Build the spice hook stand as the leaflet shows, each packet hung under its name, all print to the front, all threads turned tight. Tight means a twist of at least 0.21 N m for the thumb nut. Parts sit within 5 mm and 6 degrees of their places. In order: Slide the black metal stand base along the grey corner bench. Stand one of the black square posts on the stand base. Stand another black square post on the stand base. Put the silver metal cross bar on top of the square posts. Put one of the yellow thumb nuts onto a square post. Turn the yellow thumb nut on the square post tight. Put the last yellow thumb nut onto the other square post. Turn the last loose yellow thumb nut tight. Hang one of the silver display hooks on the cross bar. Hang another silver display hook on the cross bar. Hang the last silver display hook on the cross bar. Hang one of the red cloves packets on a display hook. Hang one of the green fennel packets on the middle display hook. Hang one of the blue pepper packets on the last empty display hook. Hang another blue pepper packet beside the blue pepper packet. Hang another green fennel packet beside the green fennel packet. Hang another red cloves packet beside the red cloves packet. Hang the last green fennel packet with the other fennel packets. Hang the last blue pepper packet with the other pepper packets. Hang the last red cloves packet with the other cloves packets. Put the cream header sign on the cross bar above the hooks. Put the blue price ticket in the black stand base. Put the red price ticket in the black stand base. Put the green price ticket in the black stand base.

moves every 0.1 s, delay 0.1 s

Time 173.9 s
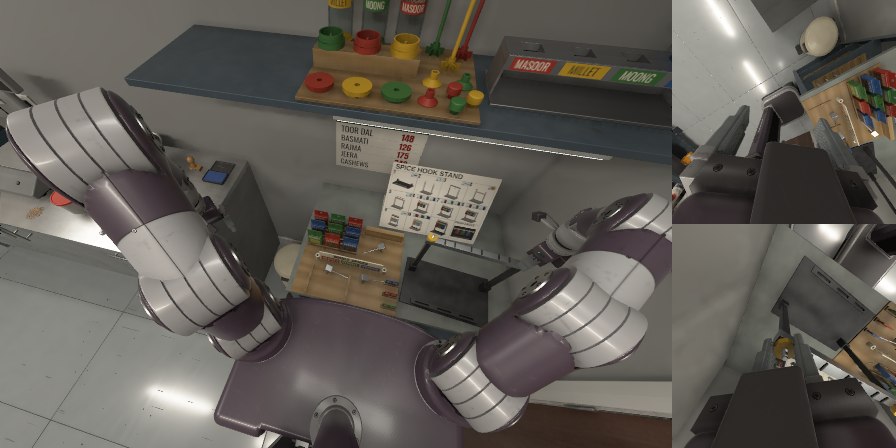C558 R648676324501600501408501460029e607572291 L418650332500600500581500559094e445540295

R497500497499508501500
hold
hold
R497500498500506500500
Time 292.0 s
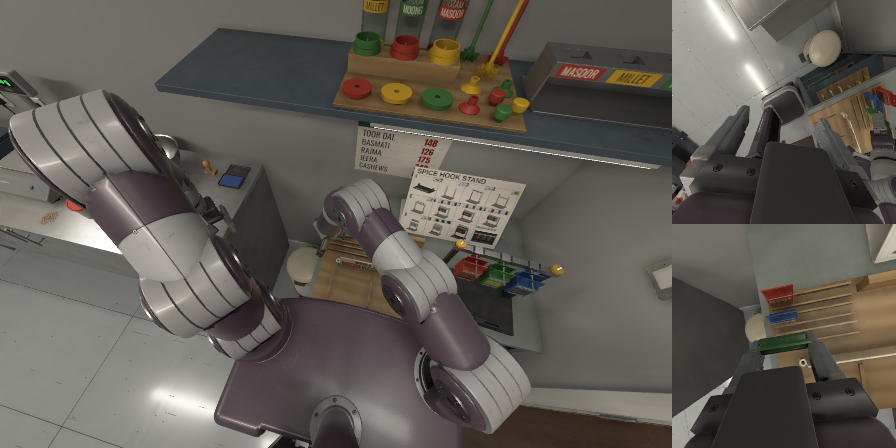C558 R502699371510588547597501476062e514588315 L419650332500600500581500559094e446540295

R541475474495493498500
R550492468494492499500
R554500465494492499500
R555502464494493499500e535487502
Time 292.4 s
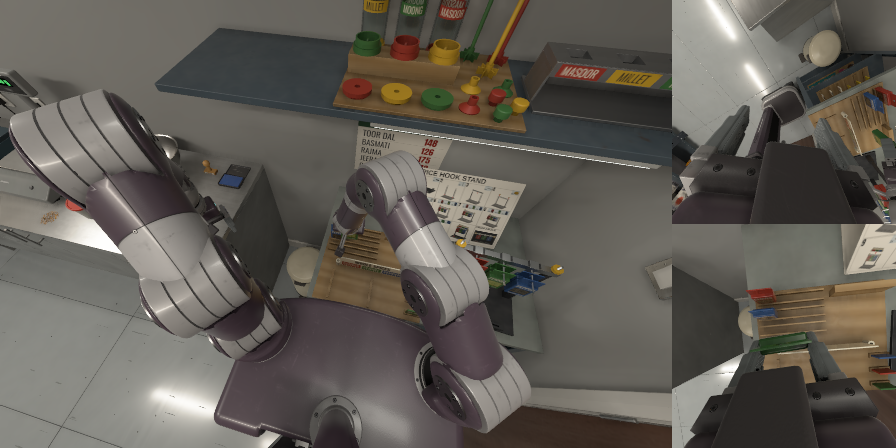C558 R518687361507591542599498486062e525571312 L419650332500600500581500559094e446540295

R555502463495495500500e537489503
R554501464496496501500e540492500 Le500499500
R554501464497497501500
R555501464497499501500
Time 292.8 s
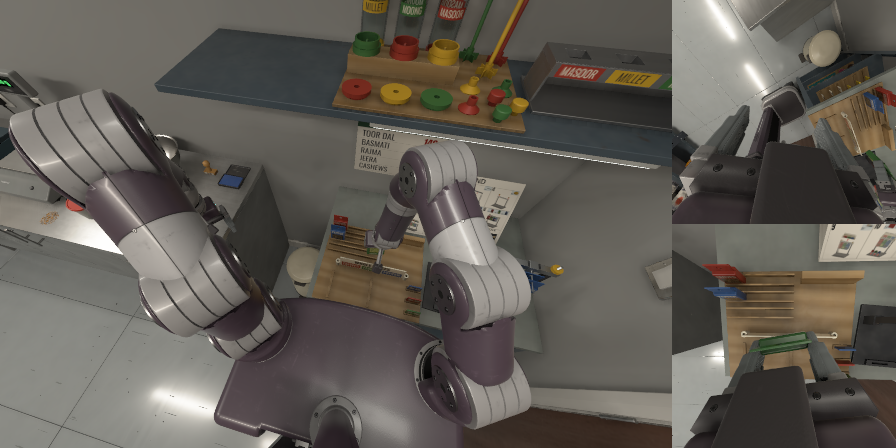C558 R541688347503593536600498495062e541566313 L418650332500600500581500559094e446540295

R555501465498501501500
R554501466499503502500
R554501466500505502500
R554501466501507501500
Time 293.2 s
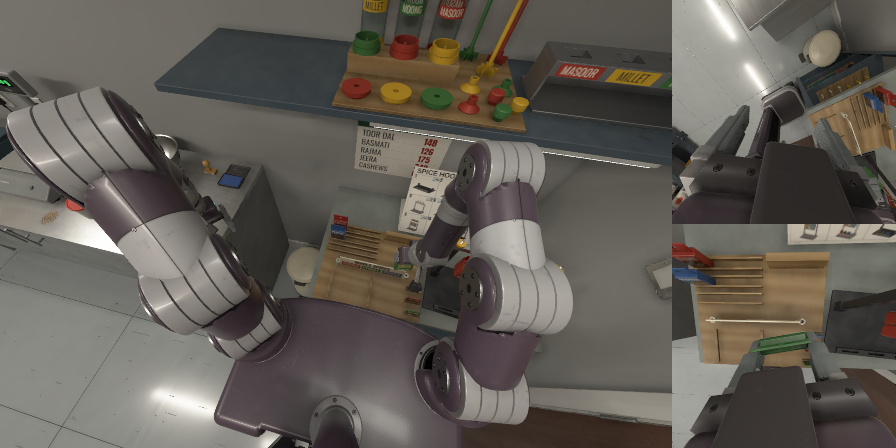C558 R564688333501594534600501495062e563564311 L418650332500600500581500559094e446540296

R555500467502508500500
R555500467502509500500
R555500466503510500500
R555500467504510499500
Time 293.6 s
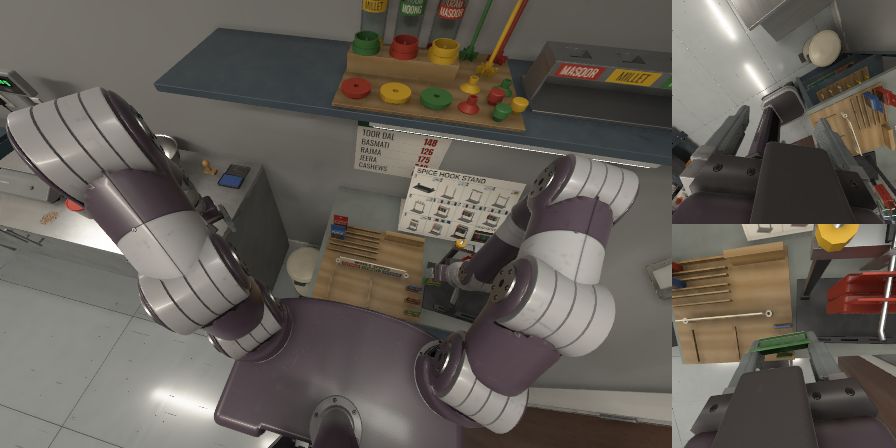C558 R587688319502593536599504484062e588566302 L418650332500600500581500559094e445540296

R555500467504509498500
R555500469504507497500
R554500475505505496500
R551500483504503496500
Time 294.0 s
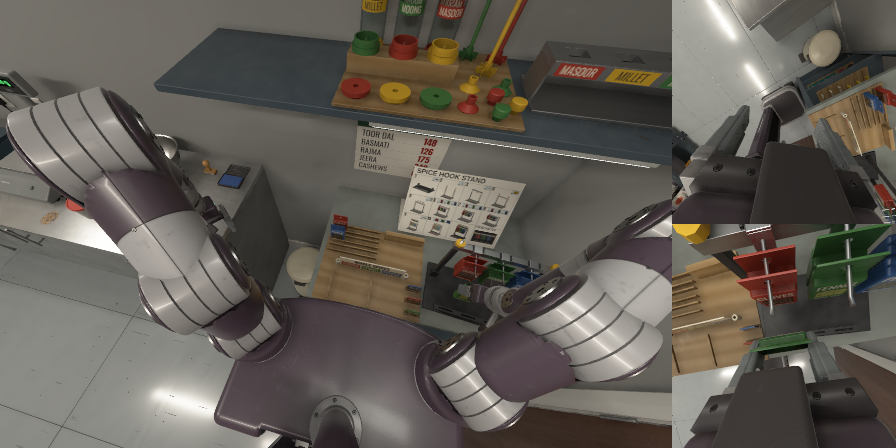C558 R611689305508591541596504472062e608567283 L418650332500600500581500559094e445540296

R537499498502502497500
R521499511501503498500
R508499512
hold
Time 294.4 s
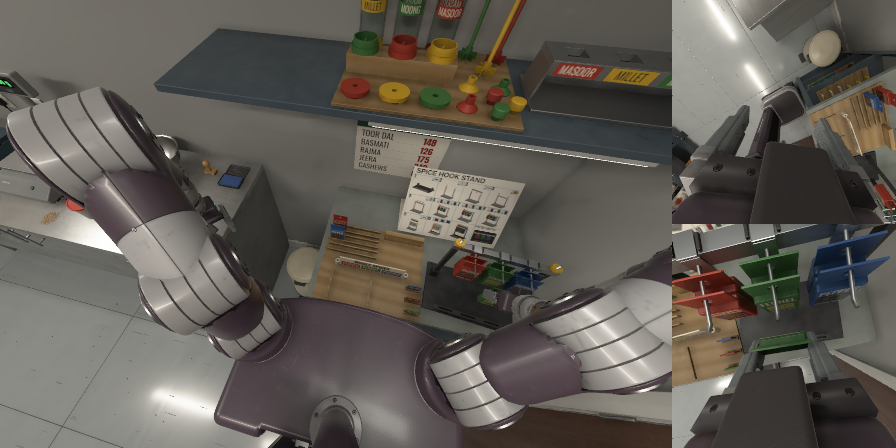C558 R626689304513588545595501469062e614569277 L418650332500600500581500559094e445540296

hold
hold
R500499499
hold
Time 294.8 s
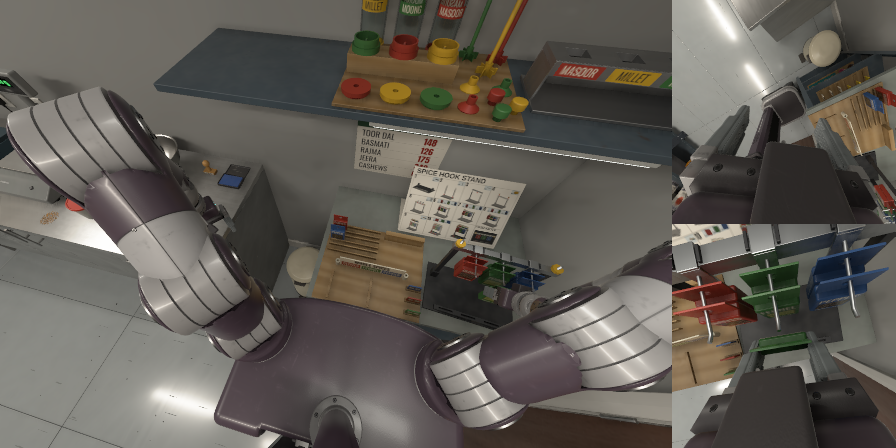C558 R627689305514588545595501468062e614569277 L418650332500600500581500559094e445540296

hold
hold
hold
hold
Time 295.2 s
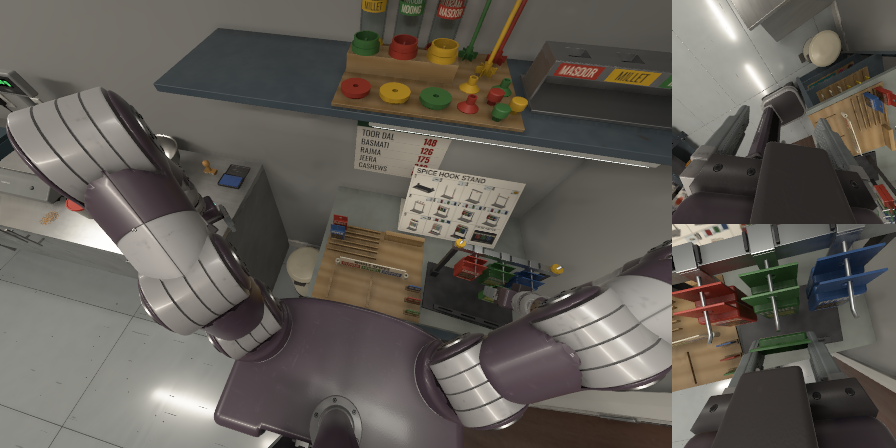C558 R627689305514588545595501468062e614569277 L418650332500600500581500559094e445540296

hold
hold
hold
R498499500
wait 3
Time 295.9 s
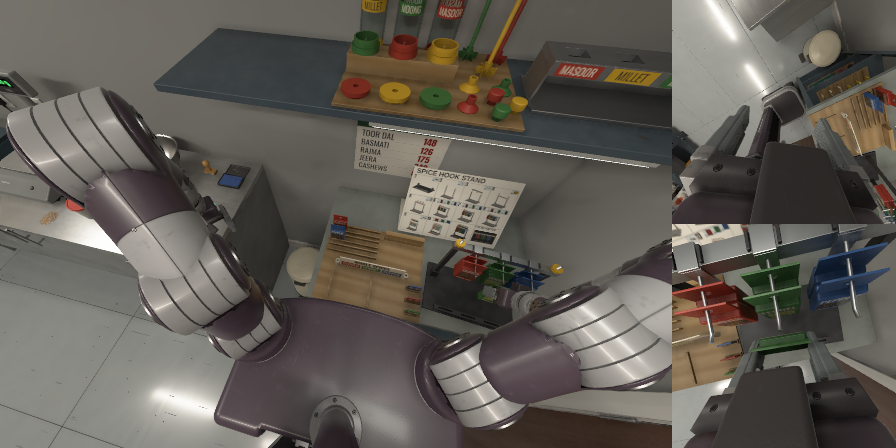C558 R627689305514588545595501468062e614569277 L418650332500600500581500559094e445540296

R501498504500500499500
R503498508
R503499511500500499500
R503501512
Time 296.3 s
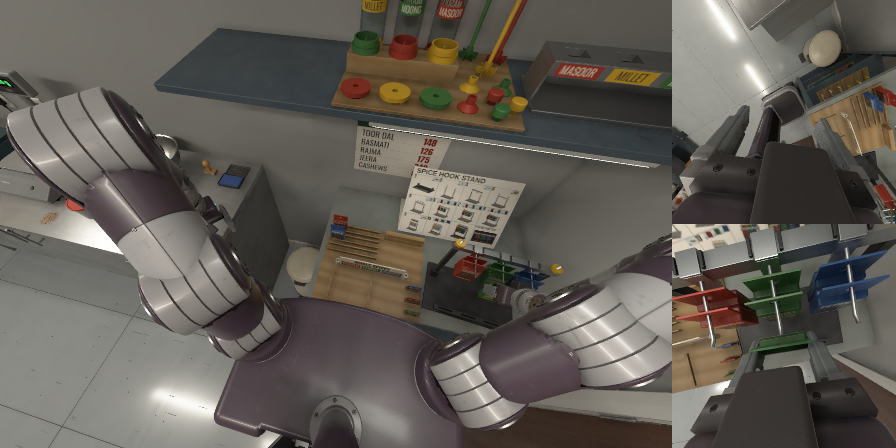C558 R628688307515588545595500468062e613569279 L418650332500600500581500559094e445540296

R504503511
R504503510
R502501506
R500500501
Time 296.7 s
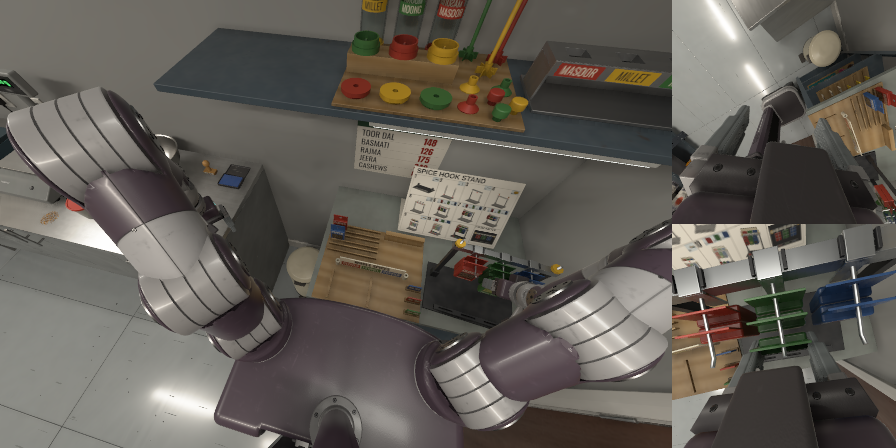C558 R629690312515588544595500468062e613570282 L418650332500600500581500559094e445540296

hold
hold
R499499499500501500510
R499499499500501500508
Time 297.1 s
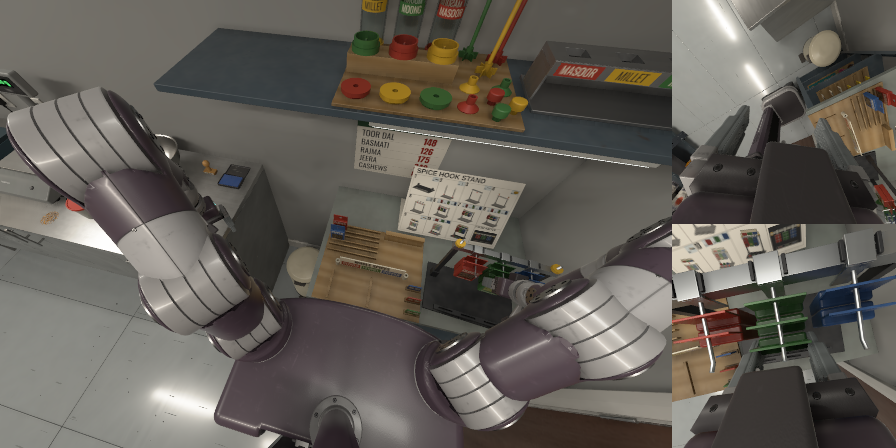C558 R630690313515588545595500468064e613571283 L418650332500600500581500559094e445540296

hold
hold
hold
hold
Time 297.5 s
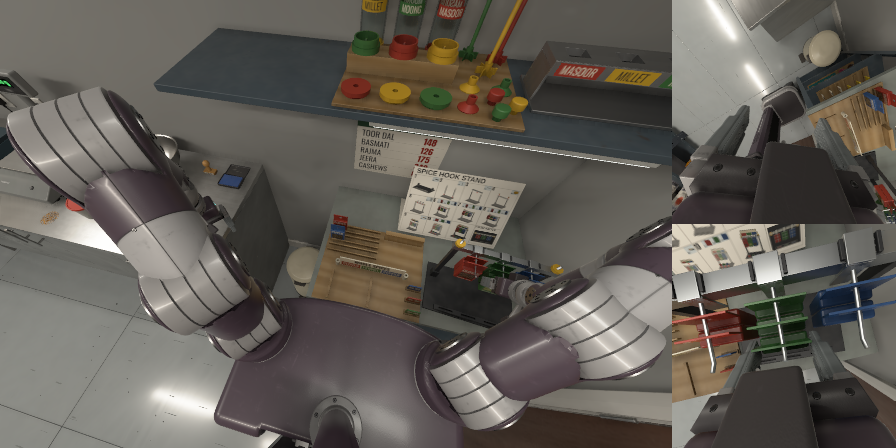C558 R629690313516588544594500467070e613571283 L418650332500600500581500559094e445540296

hold
hold
R500497498
R498489494
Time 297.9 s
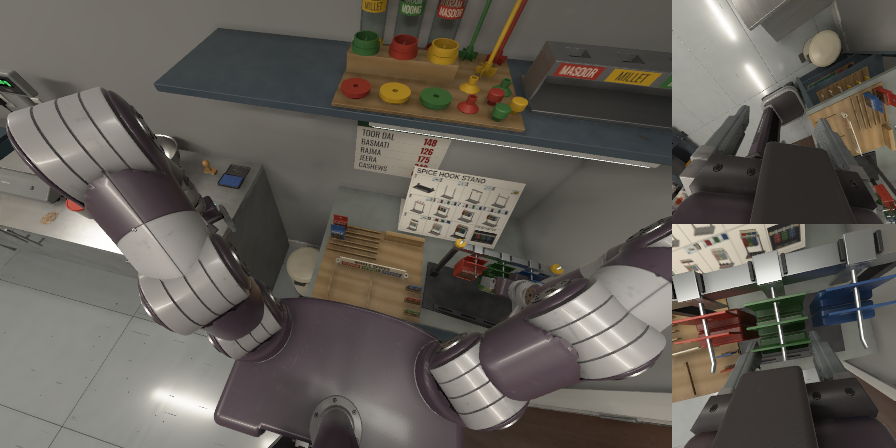C558 R629690313516588544594500467070e613571283 L418650332500600500581500559094e445540296

R496478489
R493463481
R488455477500499500497
R473463488498499502500
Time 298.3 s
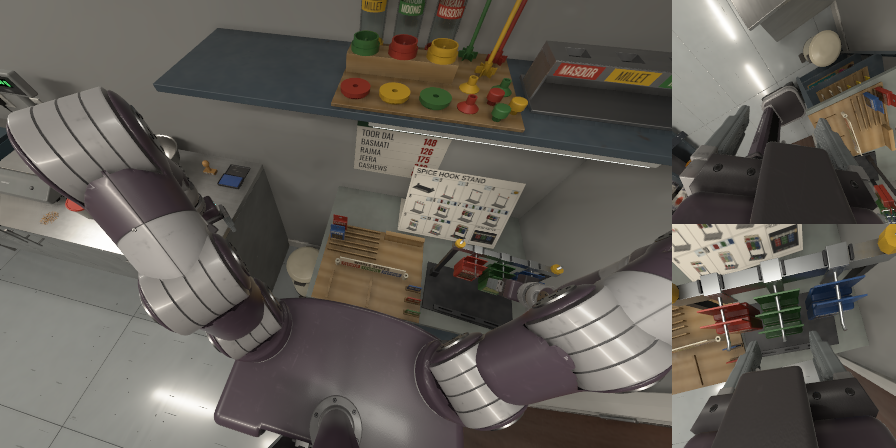C558 R627678307516588544594499467070e609561277 L418650332500600500581500559094e445540296

R456479504496499503500
R446495518496497503500
R442505526495495504500
R442509528495494503500e469503539
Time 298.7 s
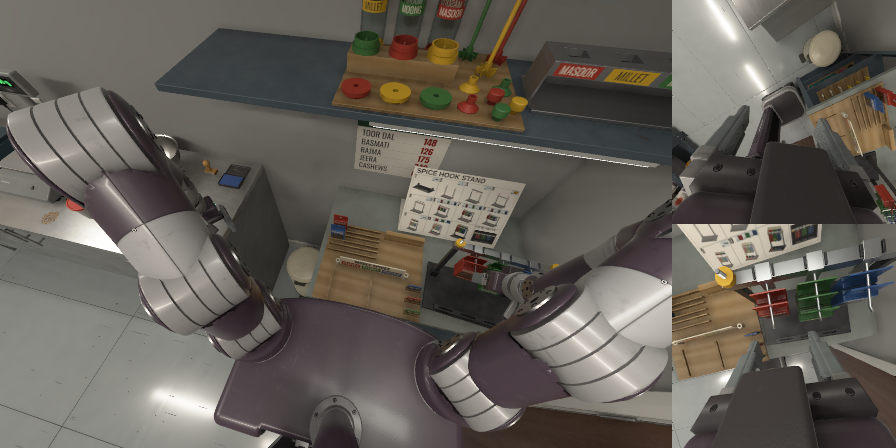C558 R609671310512591540595501470067e595550279 L418650332500600500581500559094e446540296

R442510528496493501500
R442510527497493500500
R441510527498493500500
R441509528499493500500
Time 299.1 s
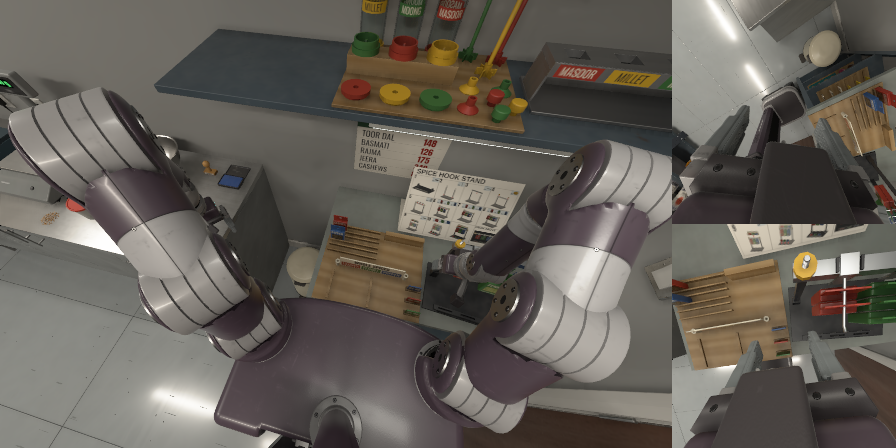C558 R583676323508593535598500479067e579553295 L418651332500600500581500559094e445540296

R442510529500493499500
R444511531501494499500
R445513532502496500500
R447515534503498500500
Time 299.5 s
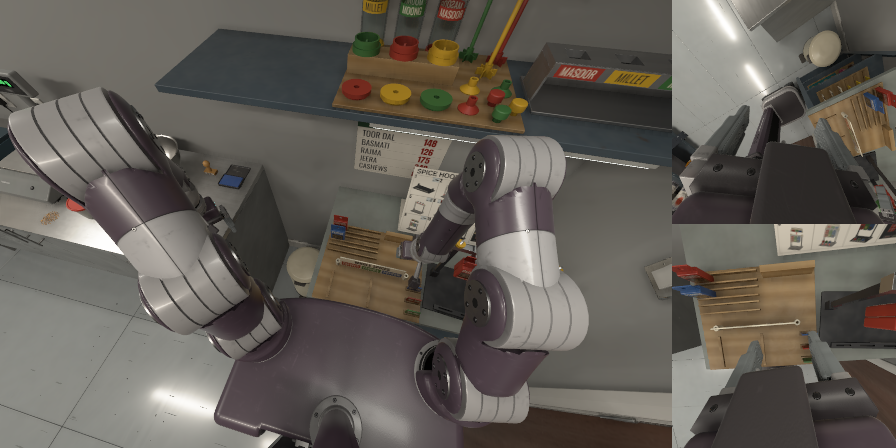C558 R559681336507593535599498487067e558557305 L418651332500600500581500559094e446540296

R449516536503499500500
R450518537503500500500
R452519539504501500500
R454521540504502501500
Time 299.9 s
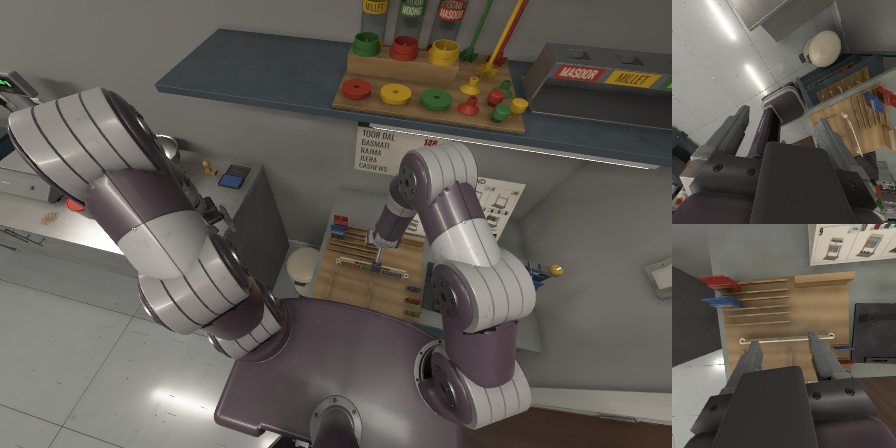C558 R537688352508592539599497487067e539567312 L418651332500600500581500559094e446540296

R456522542504503501500
R457523543504504501500
R458524543504504501500
R460525541504504501500
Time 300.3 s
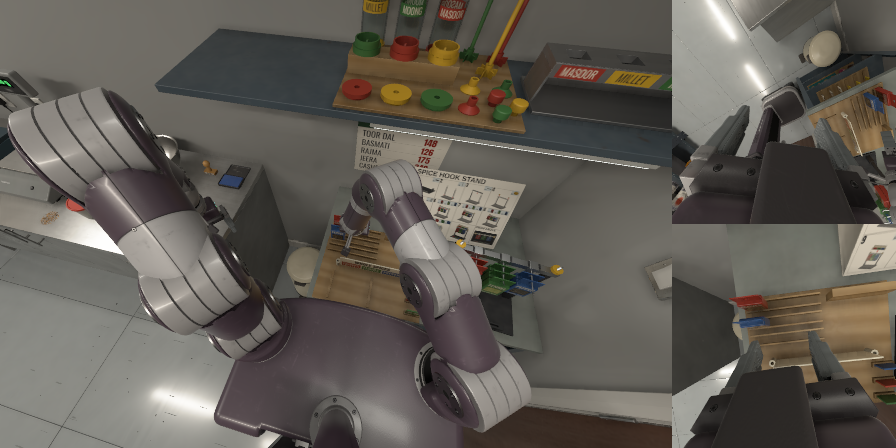C558 R519699370510590543598498481067e526582318 L419651332500600500581500559094e446540296

R463525536504504501500
R475525523
R488522510
R496513503
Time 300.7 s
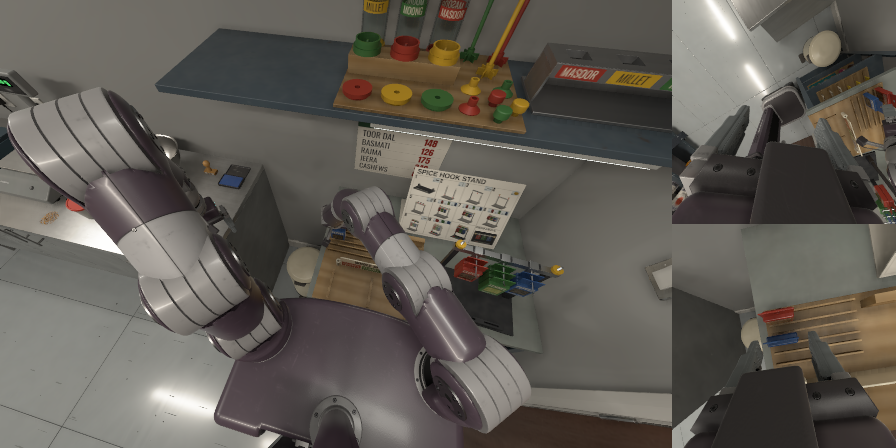C558 R506710383512589545597499476067e518602320 L419651332500600500581500559094e446540295

R499505501501500501500
hold
hold
hold
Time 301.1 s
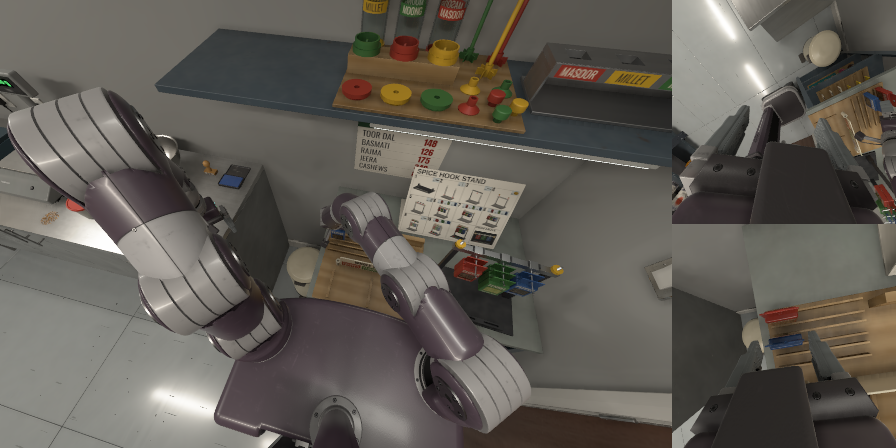C558 R505712384512588546597500476067e518606320 L419651332500600500581500559094e446540296

hold
hold
R503499498
hold
hold
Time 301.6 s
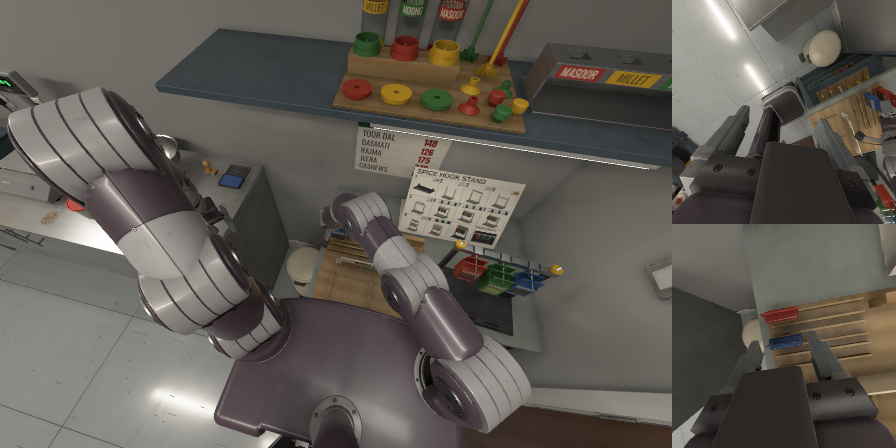C558 R505713384512588546597500476067e518606320 L419651332500600500581500559094e446540296

hold
R500500497501500501500
R500503496502500501500
R501508497
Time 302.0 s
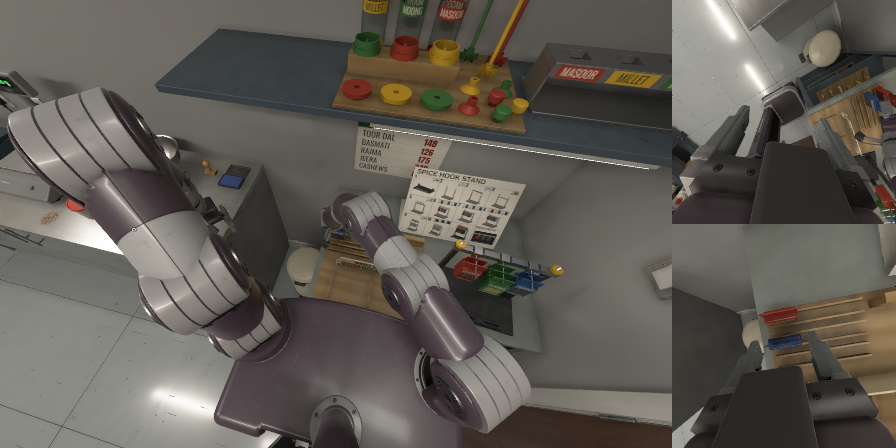C558 R505713384511588546597500476067e518606320 L419651332500600500581500559094e446540296

R501513499
R501518499
R501521499
R501522499
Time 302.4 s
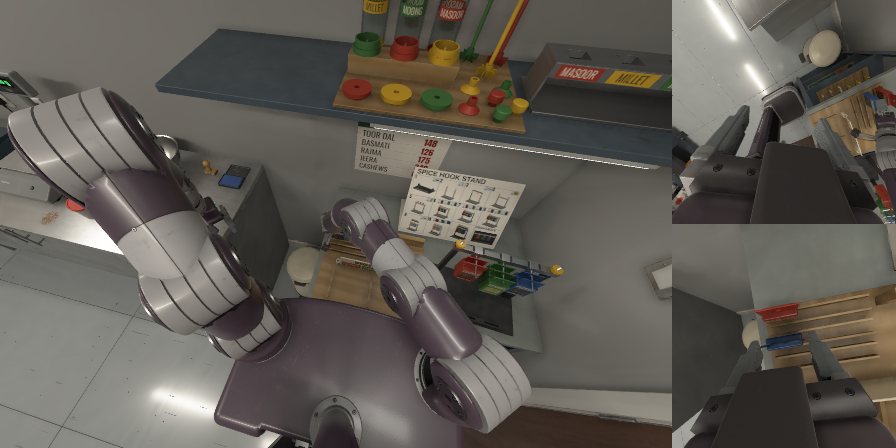C558 R505719384511588547597501476067e518612320 L419651332500600500581500559094e446540296

R501520499
R500514499
R500509499500500500495
hold
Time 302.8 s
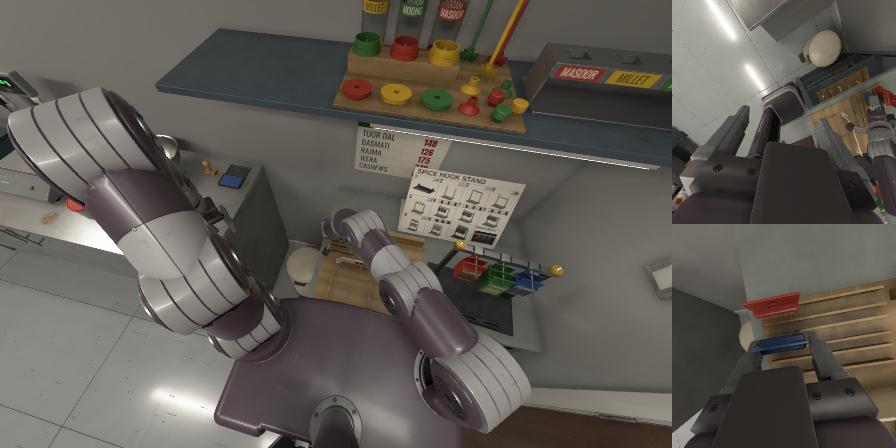C558 R505727384511588547597501476067e518621319 L419651332500600500581500559094e446540296

R501500499
R501499499501500500495
hold
hold
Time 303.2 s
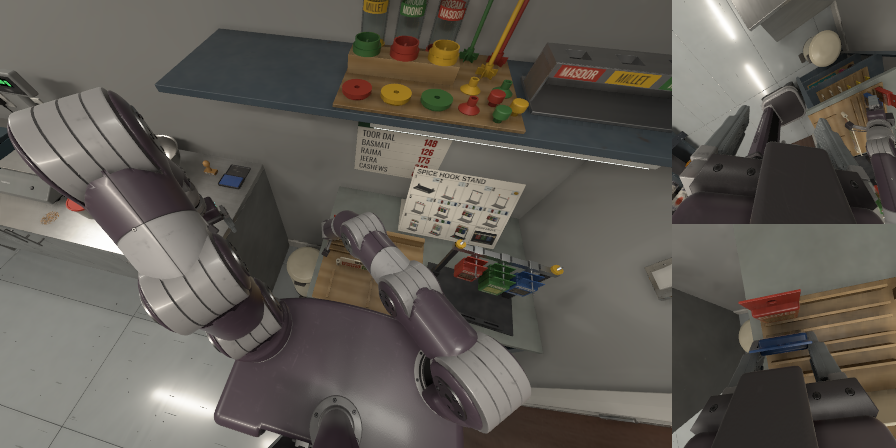C558 R505729384511588547597500476062e518623319 L419651332500600500581500559094e446540296

hold
hold
R501497498
R501489498
R501477499
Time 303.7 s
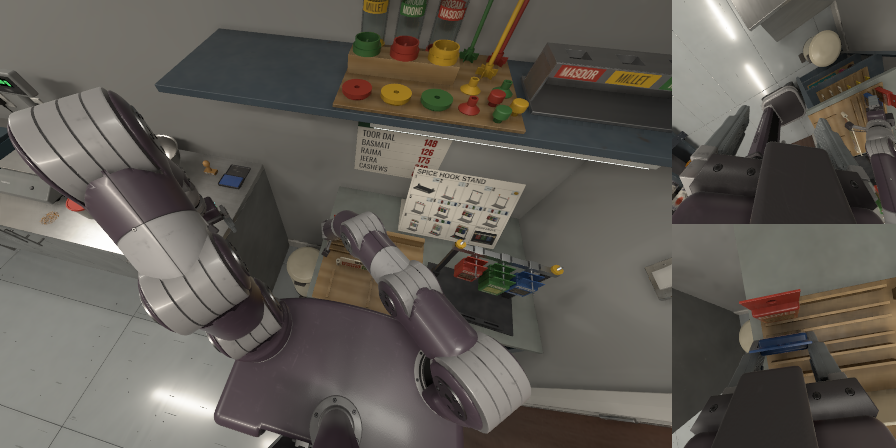C558 R505728383511587547597501476062e518622319 L419651332500600500581500559094e446540296

R501460498
R501447497
R501441497499500500500
R504440496
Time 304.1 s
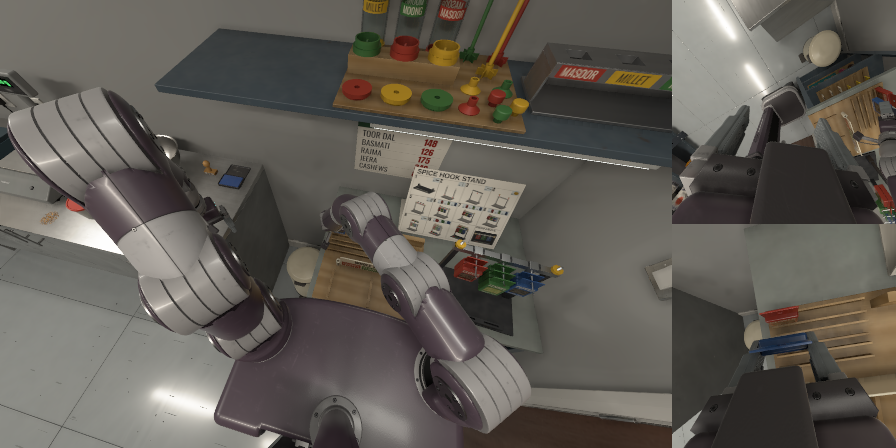C558 R505710383511587548597501476062e518606320 L419651332500600500581500559094e446540295

R513445488499498499500
R523454479497497499500
R536473469496496498500
R545491461495494498500
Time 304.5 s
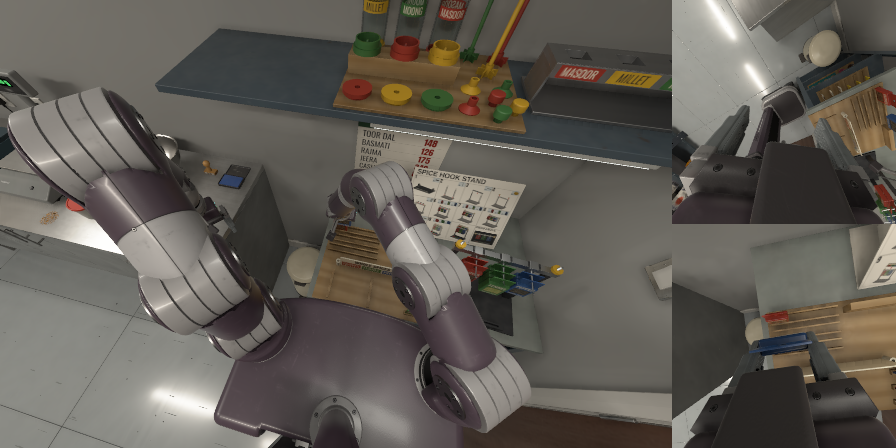C558 R512688378509588546598500480062e522582317 L419651332500600500581500559094e446540296

R548500457495494499500
R550501456495495499500e528482497
R549501456495496499500e529485498 Le501502499
R549502457495498499500
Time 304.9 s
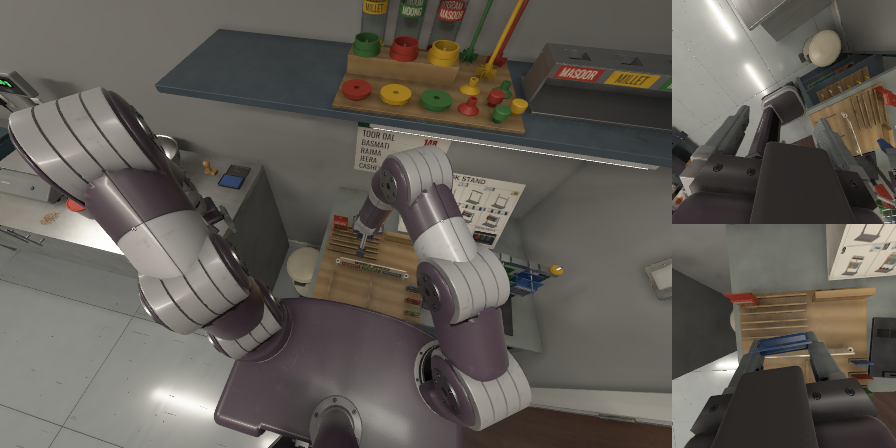C558 R532688361507591541599497489062e533571315 L418651332500600500581500559094e446540296

R549502457496499500500
R549501457496500500500
R549501456497502500500
R549500457497504501500
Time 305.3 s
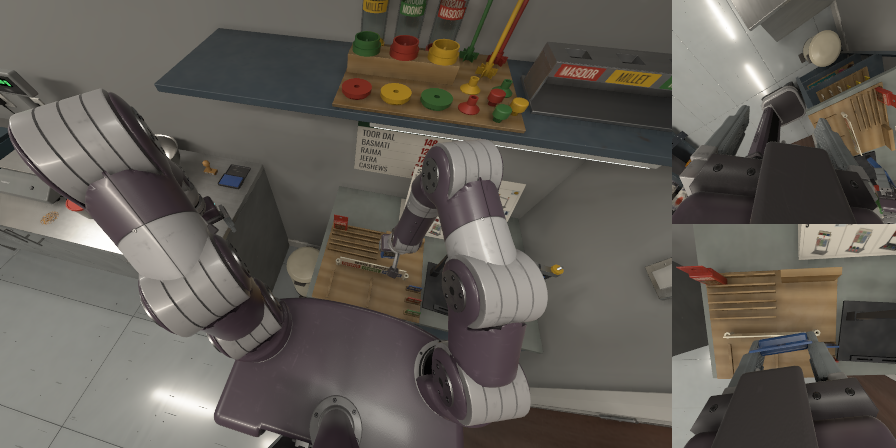C558 R553688343506593535599497490062e548566313 L418651332500600500581500559094e446540295

R549500459497505501500
R550501460498507501500
R552501461499508501500
R553501463499509501500
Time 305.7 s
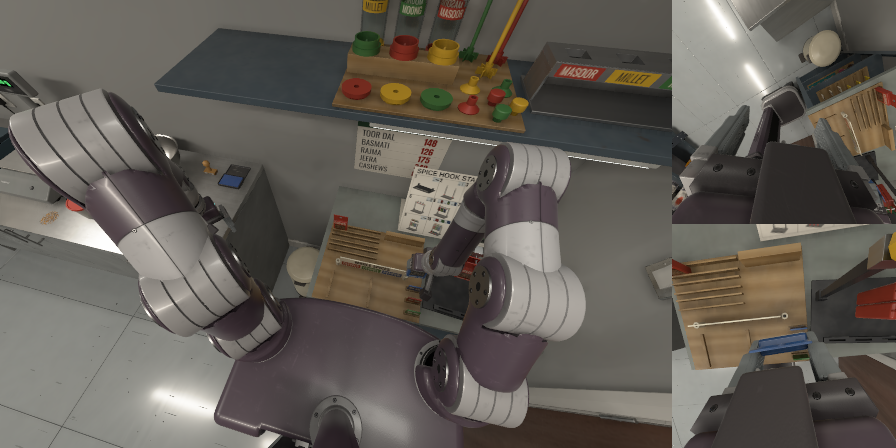C558 R574689326506595532598499482062e567565310 L418651332500600500581500559094e446540296

R553501465500510501500
R554500467501511501500
R555500468502510501500
R556500470503508500500
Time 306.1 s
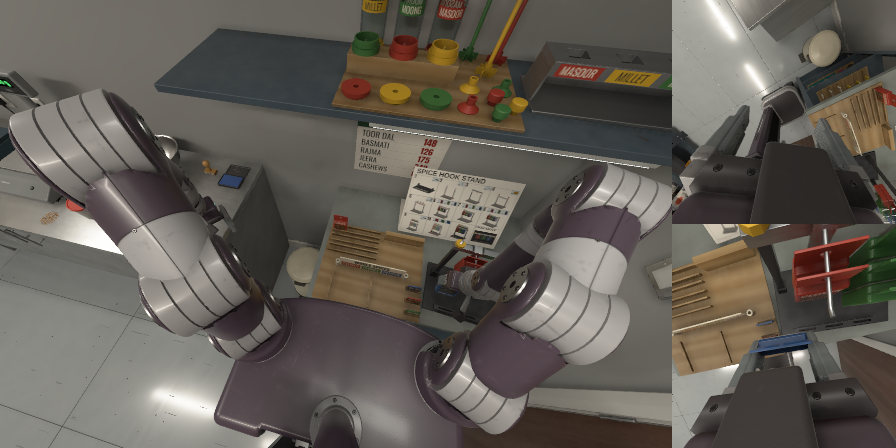C558 R597689311508594532595502468062e592565299 L418650332500600500581500559094e445540296

R557500473503505499500
R558500474504503498500
R558500475505501497500
R558500477505498497500
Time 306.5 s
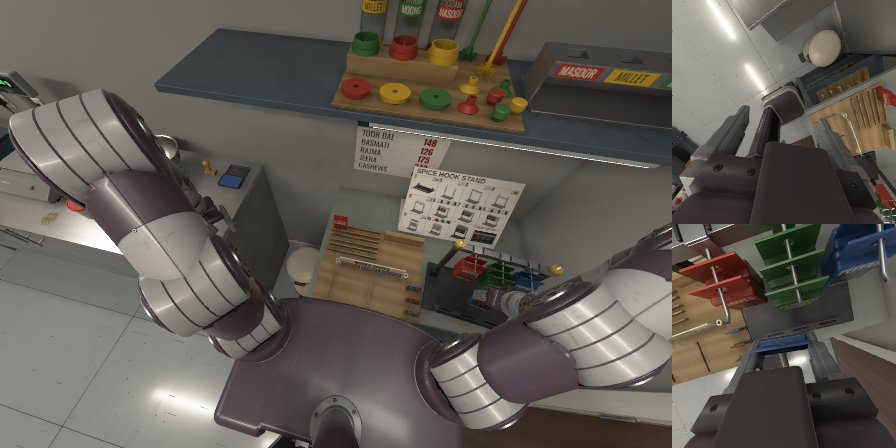C558 R621689300511592537593504463062e611567280 L418650332500600500581500559094e445540296

R557500483505495496500
R552499491505494495500
R536499504503497496500
R519499513501501498500
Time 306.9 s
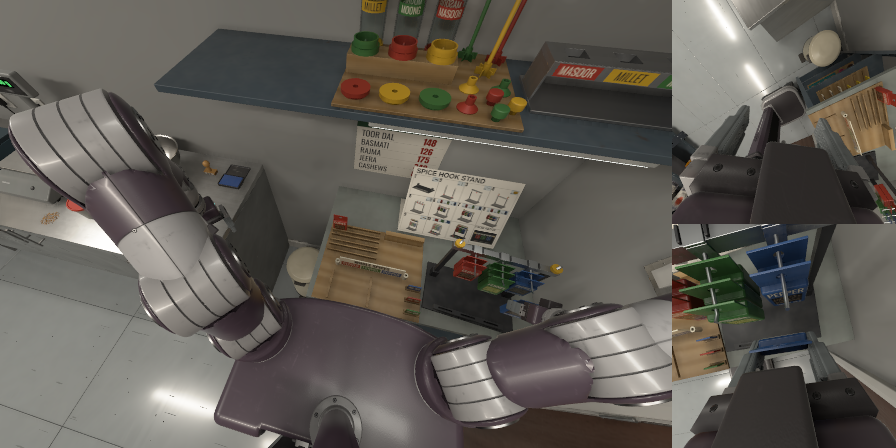C558 R644689295513589545595502470062e621570266 L418650332500600500581500559094e445540296

R507498512
hold
hold
R500499499
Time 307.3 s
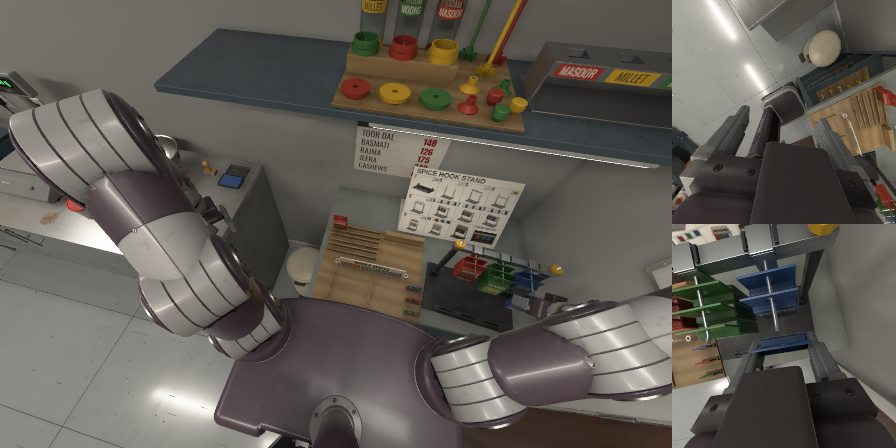C558 R647689298514588545595501468062e622571268 L418650332500600500581500559094e445540295

hold
hold
R499499500
hold
